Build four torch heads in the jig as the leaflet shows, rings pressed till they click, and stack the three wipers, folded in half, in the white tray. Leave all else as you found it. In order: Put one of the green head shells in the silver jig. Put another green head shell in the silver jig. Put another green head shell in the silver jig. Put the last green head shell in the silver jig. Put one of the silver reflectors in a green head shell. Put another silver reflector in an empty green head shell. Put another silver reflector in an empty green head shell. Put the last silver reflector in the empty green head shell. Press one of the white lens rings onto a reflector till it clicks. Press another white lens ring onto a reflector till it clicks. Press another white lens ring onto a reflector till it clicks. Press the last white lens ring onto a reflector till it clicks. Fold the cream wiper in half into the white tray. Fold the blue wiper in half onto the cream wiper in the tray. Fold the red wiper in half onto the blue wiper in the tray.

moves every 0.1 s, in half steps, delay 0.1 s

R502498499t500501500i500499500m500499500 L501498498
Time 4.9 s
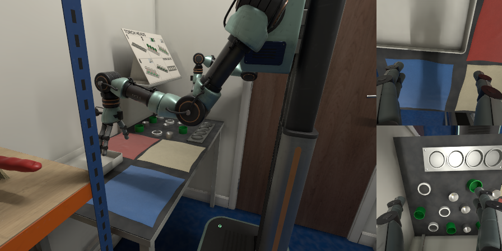C520 R517568573500600500468500405126t500425646i512574647m488574647e595524564 L432585430500600500532500595126t500575645i512426647m488426647e507541405

R501498496500502500500t500509500i500491500m500491500
R500500494500506500500t500512500i500488500m500488500
R497504489500510500500t500511500i500489500m500489500
R493508486500516500500t500508499i500490499m500490499
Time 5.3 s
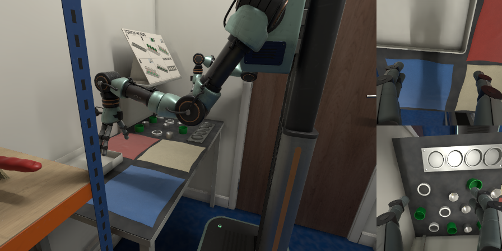C520 R517568572500600500465500406112t500435646i512564647m488564647e595524564 L432585430500600500532500595126t500575645i512426647m488426647e506541405

R491512481500524500500t500507500i500489500m500489500
R488516476502528501500t500506500i500489500m500489500
R486518474502532501500t500506500i500495500m500495500
R487518472500532500500t500507500i500496500m500496500
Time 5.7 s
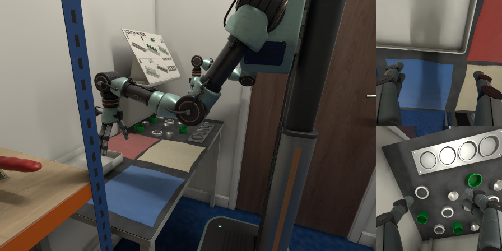C520 R514571568500600500448500414092t500443646i512552647m488552647e592531558 L432585430500600500532500595126t500575645i512426647m488426647e506541405

R487518472500532500500t500507500i500497500m500497500
R488518474500532500500t500504501i500493500m500493500
R488518474500532500500t500500499i500498500m500498500
R486520474500532500500t500501500
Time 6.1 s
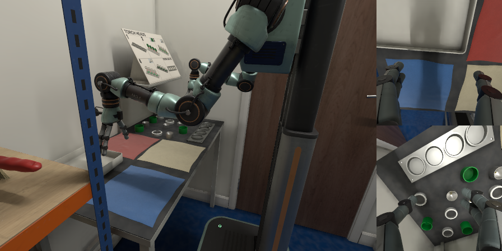C520 R511576562500600500429500430081t500449646i512547647m488547647e588538550 L432585430500600500532500595126t500575645i512426647m488426647e506541405

R486518474502532501500t500511500i500492500m500492500
R486518474502532501500t500502500i500501500m500501500
R486518474500532500500
R486518474500532500500
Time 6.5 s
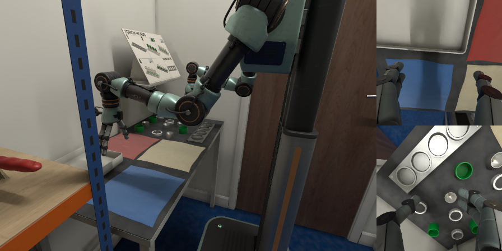C520 R508580557500600500414500449073t500454646i512544647m488544647e584543541 L432585430500600500532500595126t500575645i512426647m488426647e506541405

R486518474500532500500 L502498499
R488518476500532500500
R488518476500532500500
R486518474502532501500
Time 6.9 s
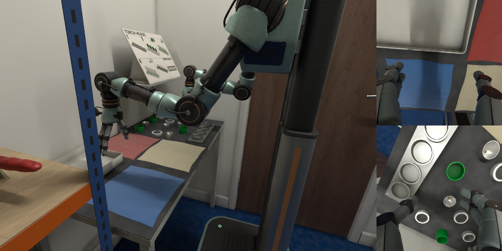C520 R505585552500600500404500472079t500451646i512548647m488548647e580547533 L432585430500600500532500595126t500575645i512426647m488426647e506541405

R486520474502532501500
R486520474500532500500
R486518474500532500500
R486518474500534500500
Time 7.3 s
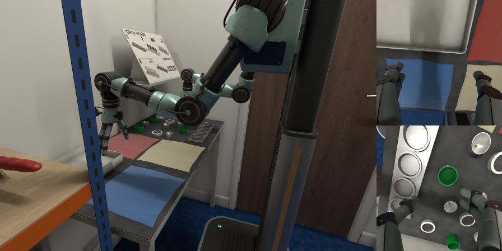C520 R502590546501600500400501496079t500451646i512548647m488548647e576549524 L432585430500600500532500595126t500575645i512426647m488426647e506541405

R488518476499532502500
R488518476499530502500
R490516477500528500500
R489514478502526501500
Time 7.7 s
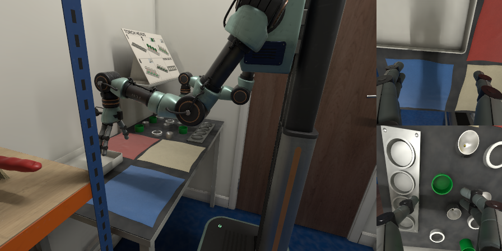C520 R499594541500600500402500520079t500451646i512548647m488548647e573550517 L432585430500600500532500595126t500575645i512426647m488426647e506541405

R492510485502518501500
R496506491500512500500
R499502496
R501500498500502500500
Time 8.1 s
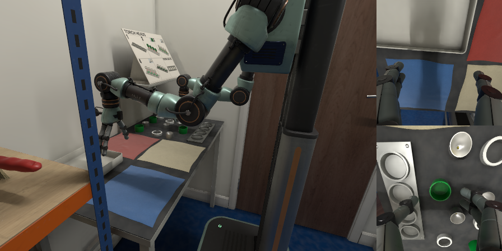C520 R497596538500600500405500532079t500451646i512548647m488548647e571551513 L432585430500600500532500595126t500575645i512426647m488426647e506541405

R502498499
hold
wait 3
R502496499
hold
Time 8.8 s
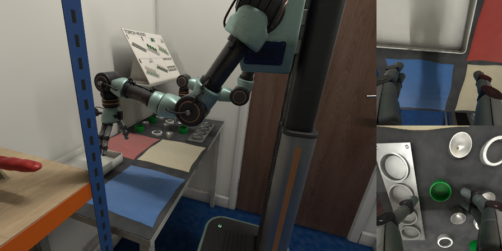C520 R497596538501600500405500532079t500451646i512548647m488548647e571551513 L432585430500600500532500595126t500575645i512426647m488426647e506541405

hold
R502500501
R502502501
R502508501
R501516502
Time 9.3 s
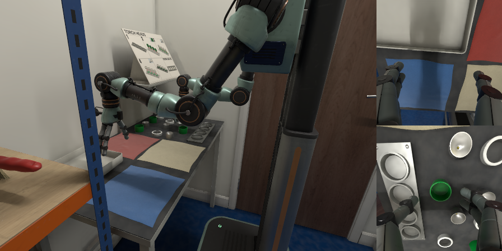C520 R497596538501600500405500532079t500451646i512548647m488548647e571551513 L432585430500600500532500595126t500575645i512426647m488426647e506541405

R499524502
R499530502
R500532500
R502528501
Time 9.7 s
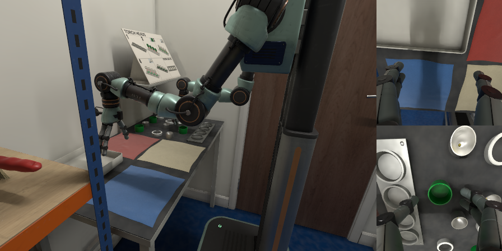C520 R497602538501600500405501532079t500451646i512548647m488548647e572551513 L432585430500600500532500595126t500575645i512426647m488426647e506541405

R502522501
R502514501
R502506499
R502502499
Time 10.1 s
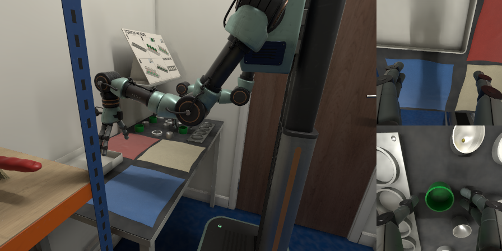C520 R497607539501600500405501532079t500451646i512548647m488548647e572551513 L432585430500600500532500595126t500575645i512426647m488426647e506541405

hold
hold
Rt500504500i500496500m500496500
hold
Rt500504500i500495500m500495500
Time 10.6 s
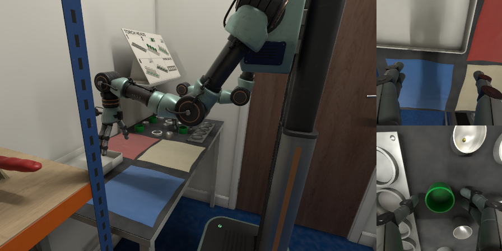C520 R497607539501600500405500532077t500452646i512546647m488546647e572551512 L432585430500600500532500595126t500575645i512426647m488426647e506541405

Rt500503500i500495500m500495500
Ri500495500m500495500
Rt500503500i500495500m500495500
Rt500504500i500495500m500495500
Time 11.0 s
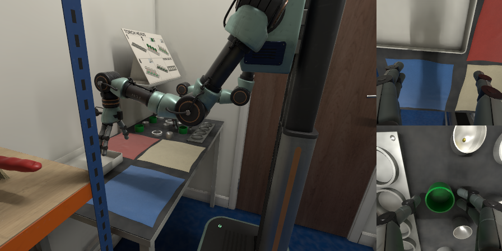C520 R497607539501600500405500532068t500456646i512541647m488541647e572551513 L432585430500600500532500595126t500575645i512426647m488426647e506541405

Rt500505500i500495500m500495500
Rt500505500i500495500m500495500
Rt500505500i500495500m500495500
Rt500505500i500495500m500495500
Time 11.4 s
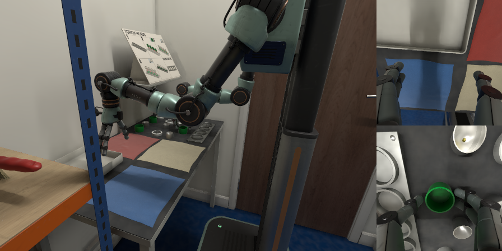C520 R497607539501600500405500532057t500461646i512535647m488535647e572551513 L432585430500600500532500595126t500575645i512426647m488426647e506541405

Rt500505500i500495500m500495500
Rt500505500i500495500m500495500
Rt500505500i500494500m500494500
Rt500502499i500498499m500498499
Rt500507498i500495498m500495498
Rt500513497i500491498m500491498
